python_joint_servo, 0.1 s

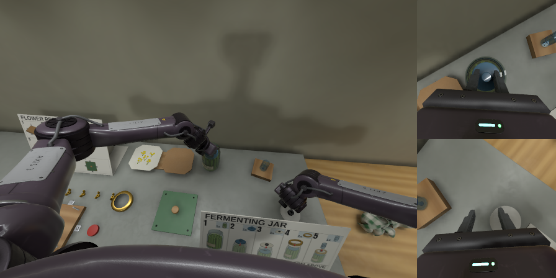R joints 58 60 -101 107 -54 -53 -3, 402 -325 887, 31 -33 -89, -74 -68 0, 52. L joints 74 31 -97 90 -45 -23 -77, 567 36 980, 39 -28 -88, -58 -82 0, 32. Torso joints 887. Base. Head 6 50. Camera 133 6 1593, 63 6 -77, 10 -100 0
right.servo_j([1.007, 1.044, -1.759, 1.871, -0.950, -0.926, -0.045])
right.gripper.move(0.052)
left.servo_j([1.286, 0.545, -1.699, 1.562, -0.782, -0.394, -1.350])
left.gripper.move(0.032)
torso.move(0.887)
base.move(0.000, 0.000, 0.000)
head.move(0.099, 0.880)

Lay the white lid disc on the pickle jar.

right.servo_j([1.017, 1.064, -1.764, 1.889, -0.937, -0.909, -0.083])
left.servo_j([1.297, 0.566, -1.691, 1.599, -0.801, -0.401, -1.334])
head.move(0.100, 0.877)
